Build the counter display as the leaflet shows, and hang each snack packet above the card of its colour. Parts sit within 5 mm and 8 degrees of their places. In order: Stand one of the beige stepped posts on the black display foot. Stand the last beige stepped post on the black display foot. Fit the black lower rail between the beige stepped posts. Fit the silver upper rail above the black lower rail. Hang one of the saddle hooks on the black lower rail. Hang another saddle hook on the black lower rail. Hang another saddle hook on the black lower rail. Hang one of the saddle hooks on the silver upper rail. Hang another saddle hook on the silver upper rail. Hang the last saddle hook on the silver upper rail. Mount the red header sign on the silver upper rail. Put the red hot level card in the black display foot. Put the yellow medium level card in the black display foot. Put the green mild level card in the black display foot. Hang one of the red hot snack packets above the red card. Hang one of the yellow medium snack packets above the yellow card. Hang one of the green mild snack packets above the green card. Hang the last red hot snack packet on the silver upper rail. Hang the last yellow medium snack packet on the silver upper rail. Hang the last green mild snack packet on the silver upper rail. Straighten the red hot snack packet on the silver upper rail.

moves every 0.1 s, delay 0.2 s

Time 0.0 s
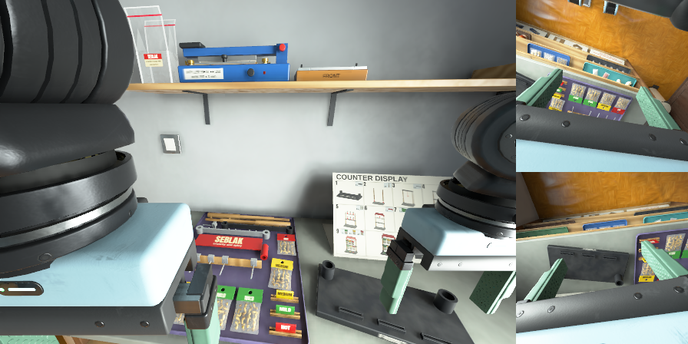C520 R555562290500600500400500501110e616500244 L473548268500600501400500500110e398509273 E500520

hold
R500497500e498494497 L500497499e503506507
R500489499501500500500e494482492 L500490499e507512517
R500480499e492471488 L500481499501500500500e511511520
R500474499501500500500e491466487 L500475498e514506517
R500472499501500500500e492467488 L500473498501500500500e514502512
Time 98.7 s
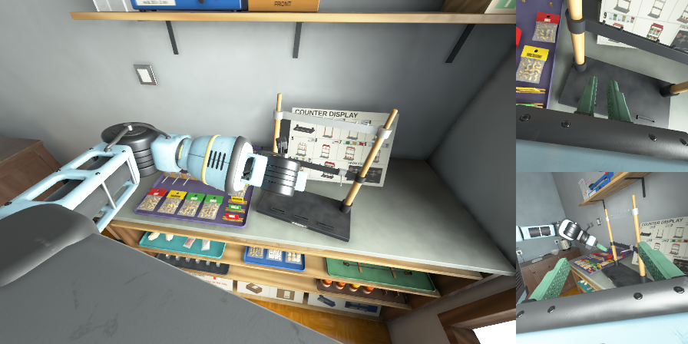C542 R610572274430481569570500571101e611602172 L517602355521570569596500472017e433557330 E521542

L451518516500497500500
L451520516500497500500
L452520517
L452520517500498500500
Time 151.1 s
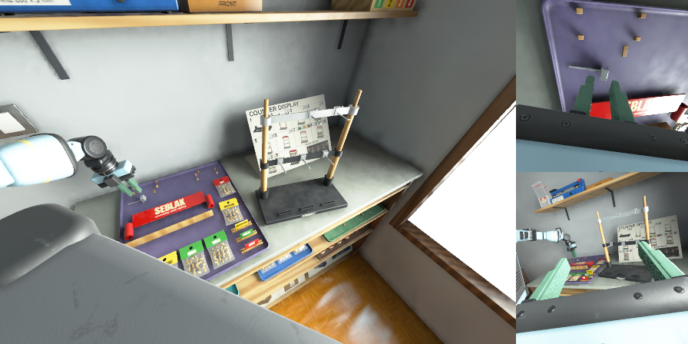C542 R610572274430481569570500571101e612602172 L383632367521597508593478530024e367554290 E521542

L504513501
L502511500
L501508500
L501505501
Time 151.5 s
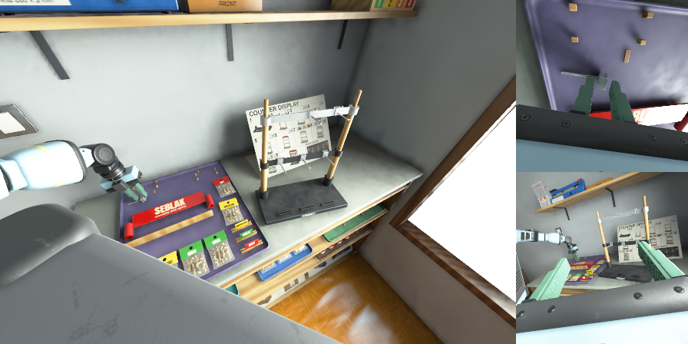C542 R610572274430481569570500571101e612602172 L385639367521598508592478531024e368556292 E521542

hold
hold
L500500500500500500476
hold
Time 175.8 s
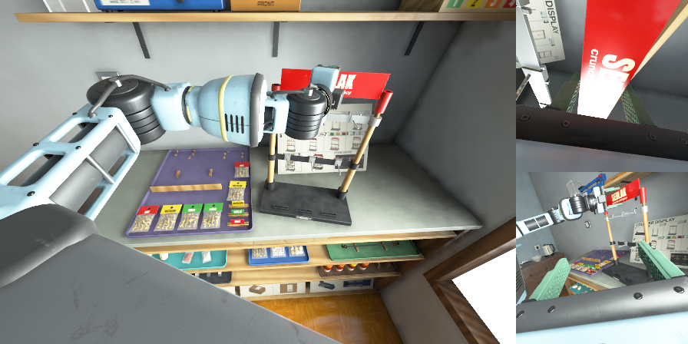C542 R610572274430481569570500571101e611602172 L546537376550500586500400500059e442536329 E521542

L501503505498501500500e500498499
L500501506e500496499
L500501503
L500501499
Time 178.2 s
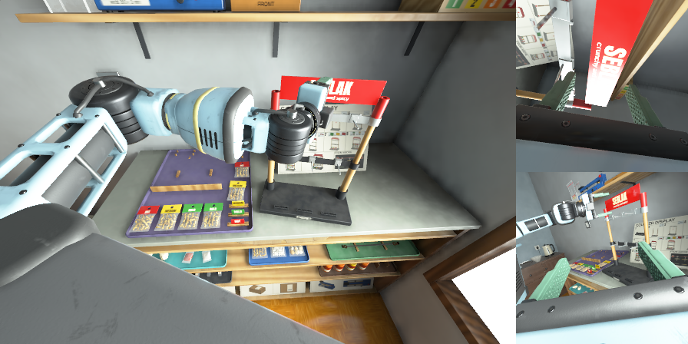C542 R610572275430480569570500571101e612602172 L537542362552504586505400502075e433536329 E521542

L475527477495504518500e480489495
L474529478495504518497
L474532479495503518500
L473534480495503518500
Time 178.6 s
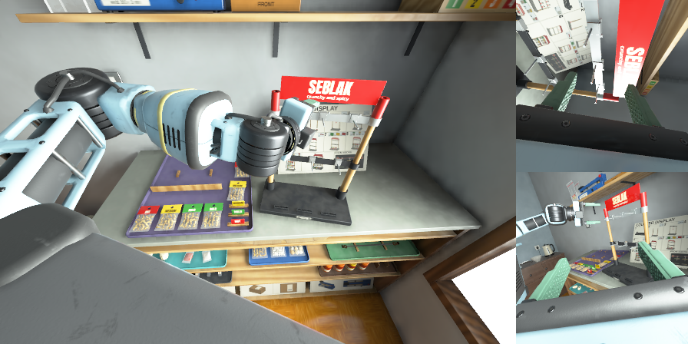C542 R610572275430481569570500571101e612602172 L526552352553522582530405507072e424532328 E521542

L472536482495504518500
L472538484495504518497
L472540485495503518500e489500497
L473541486494503518500
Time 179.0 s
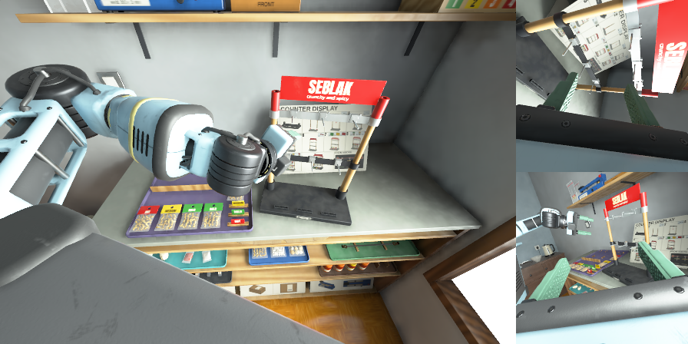C542 R610572275430481569570500571101e612602172 L516565344549540578552415510069e417531326 E521542

L473540488495504518500
L473542490495504518496
L474543492495504518500
L475543494495503518500e500507502
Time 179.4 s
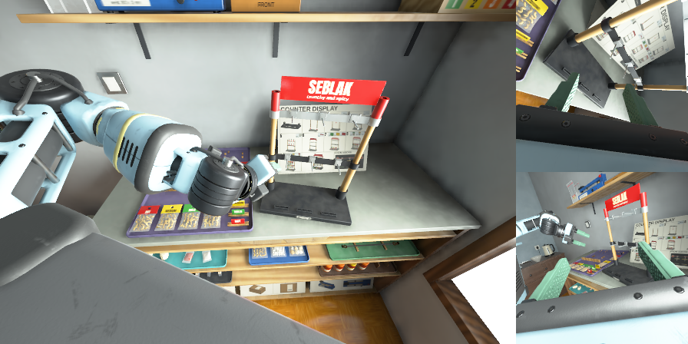C542 R610572275430481569570500571101e611602173 L502585337538559571576436513066e412533325 E521542

L476542496495503518500e503506502
L477542497495504518500e505508503
L478541499495504518500
L480541501495504518500
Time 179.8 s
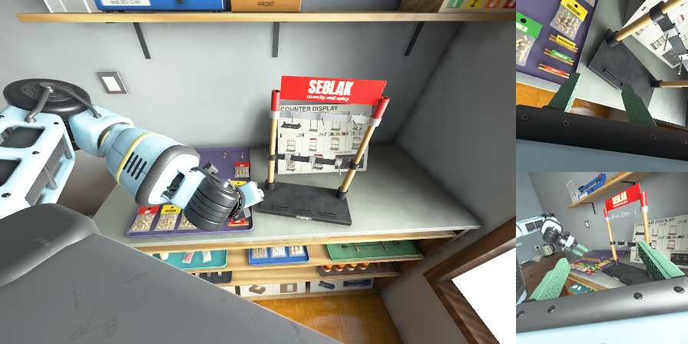C542 R610572275430481569570500571101e612602172 L492602334526572565589457512062e411537325 E521542

L483536503495503517500
L485534503495503516500e509519503
L489525503497503512500e505518502
L493516503498502508500
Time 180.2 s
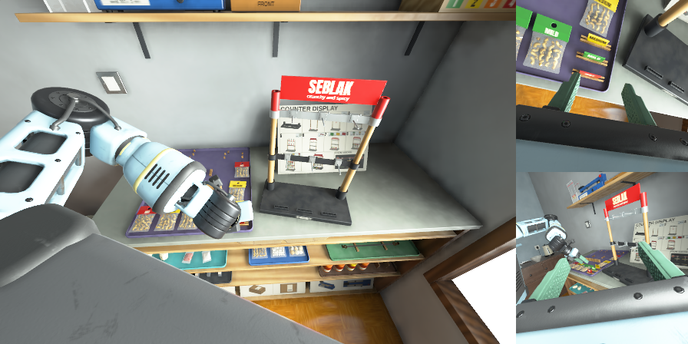C542 R610572274430481569570500571101e612602172 L482621334506582557599486509062e415541327 E521542

L497508502
hold
hold
hold
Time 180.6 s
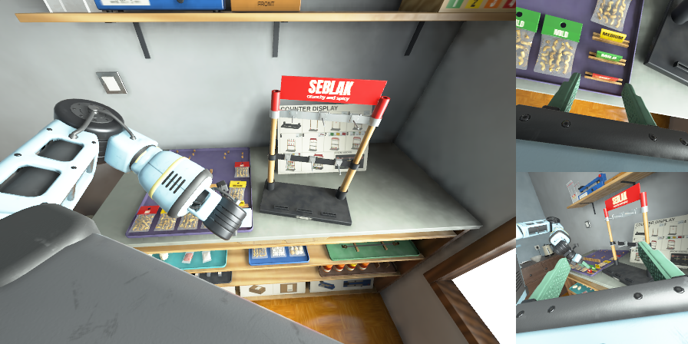C542 R610572274430481569570500571101e612602172 L479629336497584554600500506062e417546328 E521542

L502502501
L503506502
L504511504500499499500
L503513506
L502514507
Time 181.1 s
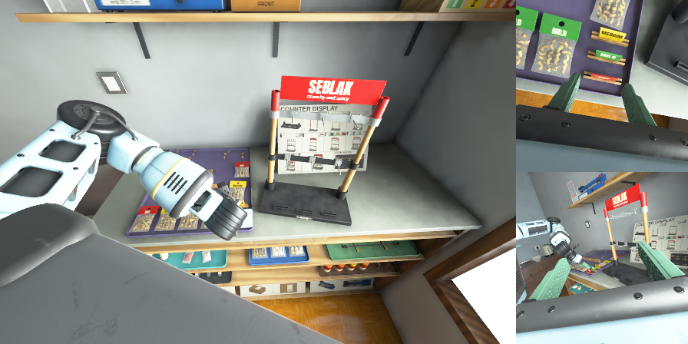C542 R610572274430481569570500571101e612602172 L479631336497584554600500506062e418547328 E521542

L501513507e498512499
L500511506e494514498
L499509505e494512498
L499507504
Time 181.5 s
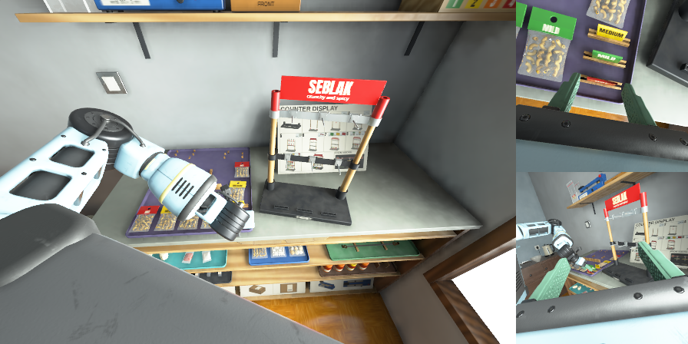C542 R610572274430481569570500571101e612602172 L480636339497584554600499507062e419552328 E521542

L500504503
hold
hold
L500500500499500500460
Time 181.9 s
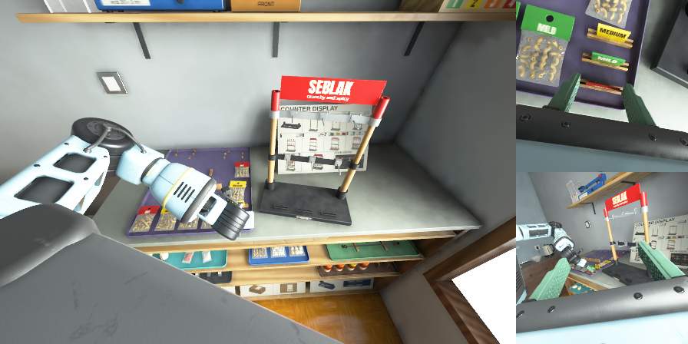C542 R610572275430481569570500571101e612602172 L480640341497584554600499507062e418555327 E521542

L500500500499500500460
L500500500500500500460
L499500500501500500490
L500500500500500500490
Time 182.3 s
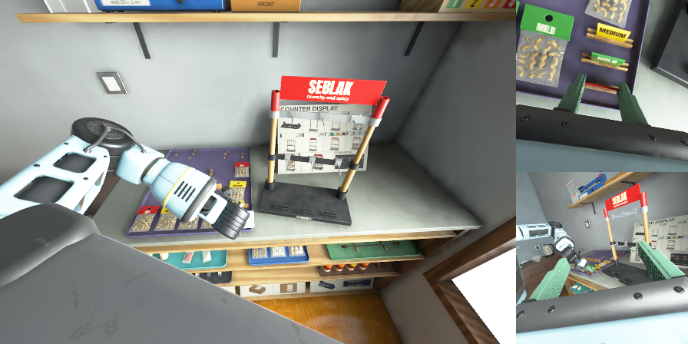C542 R610572275430481569570500571101e612602172 L480640341497585553600499507046e418555328 E521542

L500500500500500500490
hold
hold
hold
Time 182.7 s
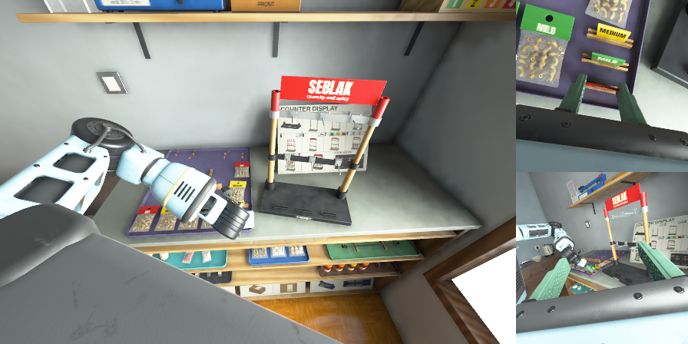C542 R610572275430481569570500571101e612602172 L480640341497584554600499507045e418555327 E521542

hold
L500496500
L500491500
L500484500
L502479500
L508475501
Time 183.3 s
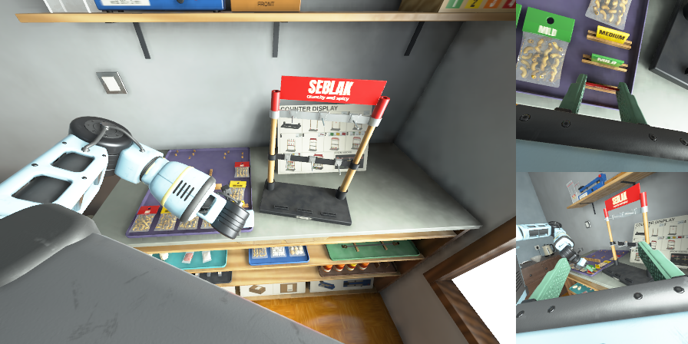C542 R610572275430481569570500571101e612602172 L480638341498584554600499507045e417554327 E521542

L517475502
L529479503
L540483504
L547488505499502501500e543493506
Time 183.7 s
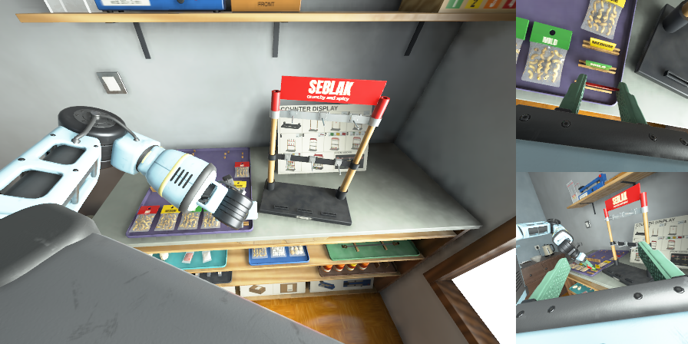C542 R610572275430481569570500571101e612602172 L484628341498584554600499506045e418549328 E521542

L550492505499503502500e546494503
L551495504498504502500e546499501
L550497504498505502500e545501498
L550500504498505503500
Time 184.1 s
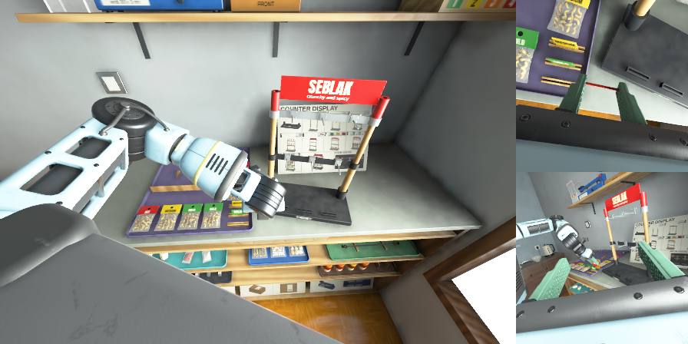C542 R610572274430481569570500571101e611602172 L500622343497585553600500505045e436546330 E521542

L551499505499504502500
L551503504498504502500
L550505504498505503500
L549507504498505503500
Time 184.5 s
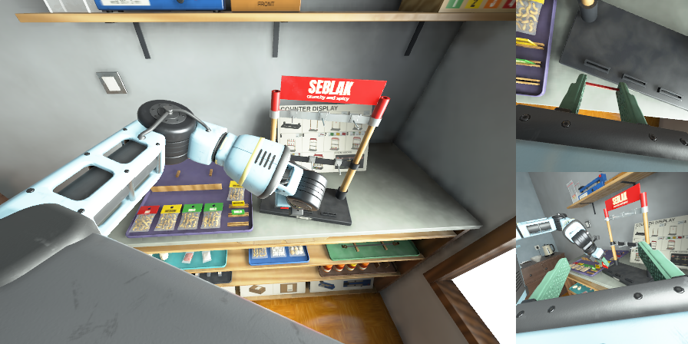C542 R610572274430481569570500571101e612602172 L526621345497586551600505498045e457547328 E521542

L548509504498506503500
L546513503498506503500
L541515502498506503500
L529513501499505502500
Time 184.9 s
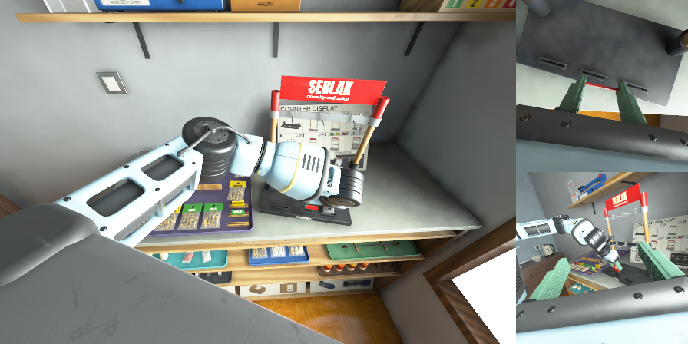C542 R610572274430481569570500571101e612602172 L545623347496588548599509491045e477553320 E521542

L518510501499504501500
L508506502
hold
hold
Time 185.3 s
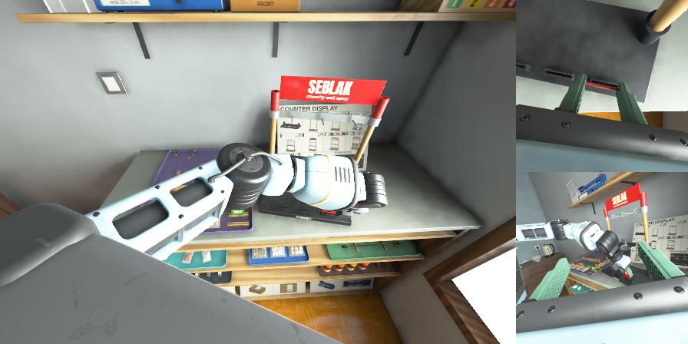C542 R610572274430481569570500571101e611602172 L561629348496589545598513482045e491560310 E521542

hold
hold
L500502500501500500500
L500504501502500500500
L501505501
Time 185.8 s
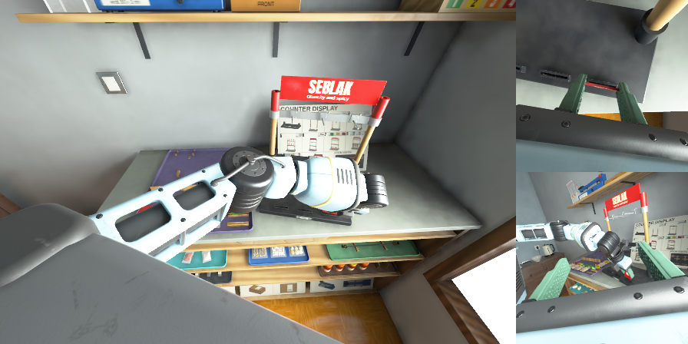C542 R610572274430481569570500571101e612602172 L562630348497589545597513482045e491560310 E521542

L501504501
L500503500
hold
L500503502
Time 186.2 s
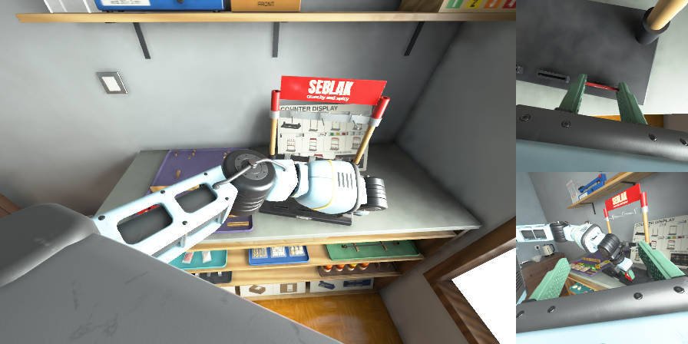C542 R610572275430481569570500571101e612602172 L562632349497588547597513482045e492562309 E521542

L500503503
L500503504
L500503505
L501504503502499500500
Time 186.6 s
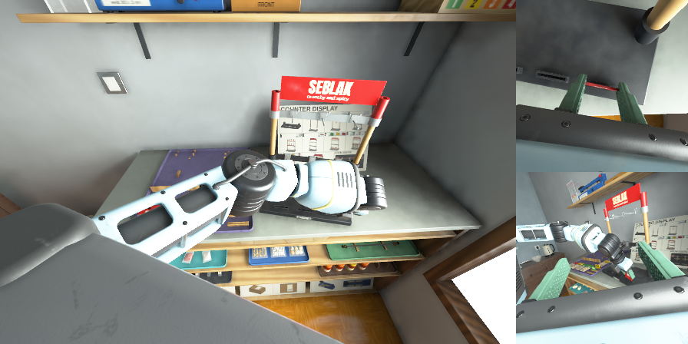C542 R610572275430481569570500571101e612602173 L562632349497589546597513482045e492562309 E521542

L501504501504499499500
L502502500505500496500
L501502499504500493500e491494509
L499503499503500490500
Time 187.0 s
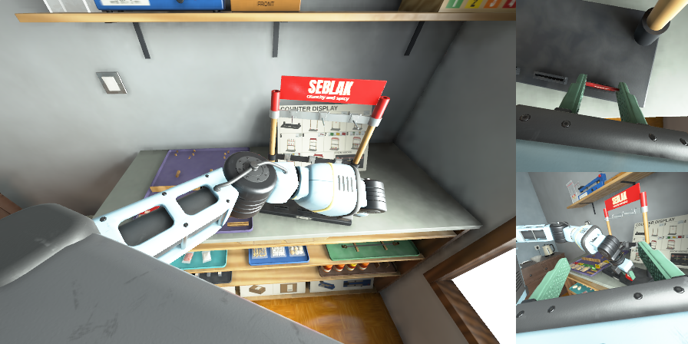C542 R610572274430481569570500571101e611602172 L562633349497587549598513483045e492562308 E521542

L498504499503500489500
L499505499501500493500
L499504499
hold
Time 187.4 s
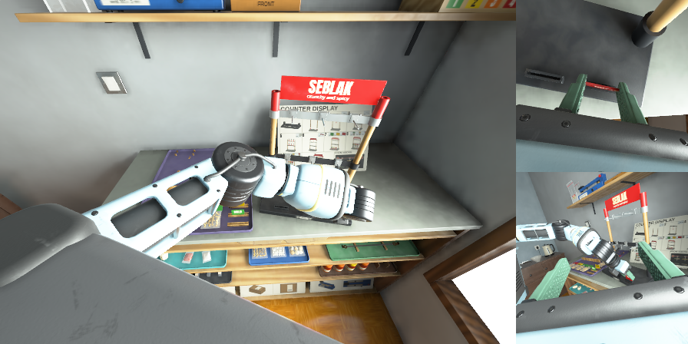C542 R610572274430481569570500571101e612602172 L562634348509584554599500483045e486560313 E521542

hold
hold
L500501500500500500512
hold
hold
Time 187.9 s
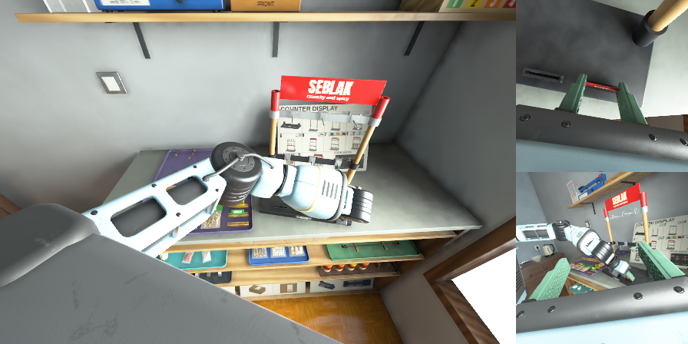C542 R610572274430481569570500571101e612602172 L562635348510584554599499483045e485561314 E521542

hold
L499498499
L499495497
L498489494
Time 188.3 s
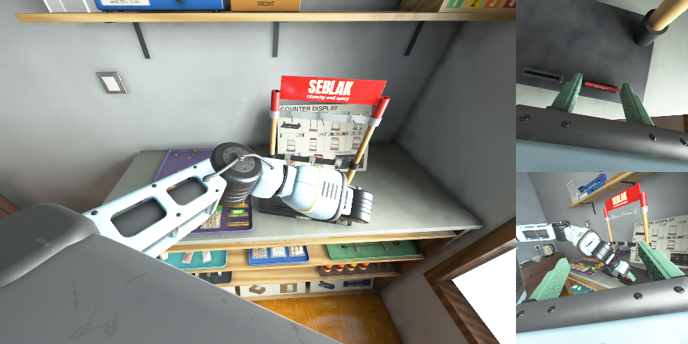C542 R610572274430481569570500571101e612602172 L562635348510584554599499483057e486561314 E521542

L497484491
L492481489500499500500
L482480490500498500500
L471482493500497500500
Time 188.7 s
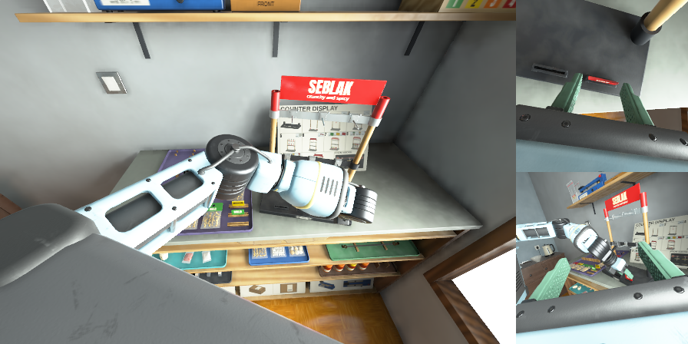C542 R610572274430481569570500571101e612602172 L561629345510584554599499483057e484558316 E521542

L460486497500496501500
L453490500500496501503e464484517
L451493503499496500500e460485516
L450496504499496500500
